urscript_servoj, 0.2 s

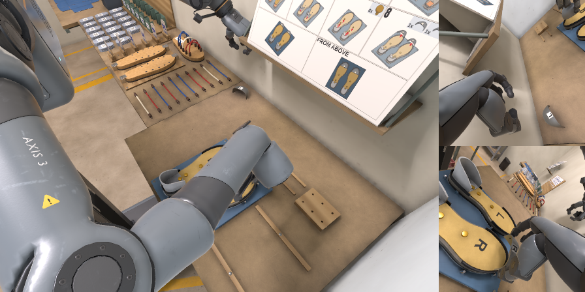R joints 2 74 -34 110 101 -44 -86, 418 -293 941, 21 3 -98, 0 100 2, 43, tips 17 6 124, 27 86 125, 6 45 63, -14 42 57. L joints 65 50 -79 90 78 -32 -18, 653 78 1057, 21 5 -98, -37 93 -3, 12, tips 17 -26 107, 26 -66 109, 6 -44 75, -13 -40 66. Torso joints 860. Base. Camera 199 -577 1529, 27 54 -79, 86 -51 -6
servoj([0.0395, 1.2861, -0.5879, 1.9255, 1.7692, -0.7650, -1.4962]) # right
rq_move(140) # right
set_thumb([0.017, 0.006, 0.124]) # right
set_index([0.027, 0.086, 0.125]) # right
set_middle([0.006, 0.045, 0.063]) # right
set_ring([-0.014, 0.042, 0.057]) # right
servoj([1.1269, 0.8804, -1.3805, 1.5749, 1.3598, -0.5613, -0.3059]) # left
rq_move(223) # left
set_thumb([0.017, -0.026, 0.107]) # left
set_index([0.026, -0.066, 0.109]) # left
set_middle([0.006, -0.044, 0.075]) # left
set_ring([-0.013, -0.040, 0.066]) # left
set_torso([0.860])
set_base([0.000, 0.000, 0.0000])

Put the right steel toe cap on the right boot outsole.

servoj([0.0339, 1.2852, -0.5907, 1.9285, 1.7548, -0.7458, -1.4834]) # right
rq_move(182) # right
set_thumb([0.019, 0.025, 0.123]) # right
set_index([0.026, 0.068, 0.123]) # right
set_ring([-0.013, 0.043, 0.057]) # right
servoj([1.1266, 0.8814, -1.3805, 1.5761, 1.3593, -0.5609, -0.3055]) # left
rq_move(222) # left
set_thumb([0.017, -0.027, 0.107]) # left
set_index([0.026, -0.067, 0.109]) # left
